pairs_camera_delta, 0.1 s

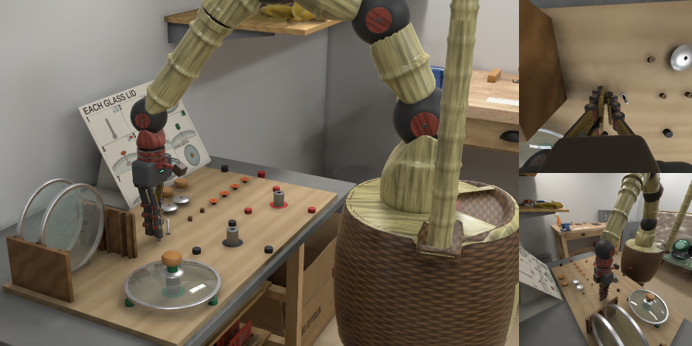R -246 131 1643, 0 93 37, 46 -32 82, 4. Base. Camera 772, 1 -93 -37

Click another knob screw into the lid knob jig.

position x=+1 y=-9 z=-3 grip=-4 | base forward=+0 left=+0 turn_left=+0.0
